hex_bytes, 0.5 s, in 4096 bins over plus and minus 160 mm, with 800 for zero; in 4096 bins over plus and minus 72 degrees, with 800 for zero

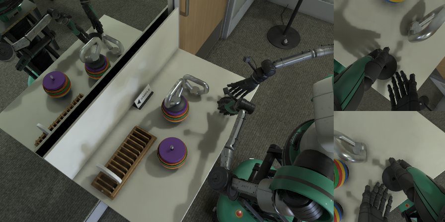R 288 1149 710, -62 42 -66, -7 81 59, 29, tips 56 104 74, 27 143 97, 4 153 102, -18 145 98, -40 122 85. L 296 1149 719, 35 43 83, 56 -81 18, 30, tips 55 -104 74, 27 -143 97, 5 -154 101, -18 -146 97, -39 -121 88. Base. Camera 1240, -3 87 49, 100 4 0

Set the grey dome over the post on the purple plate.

80277193E800800800B0F8008008008008008008008008008077EC80380080080080C8A293B800800800B038008008008008008007FF7F87F37FD8087FE800800800800800800
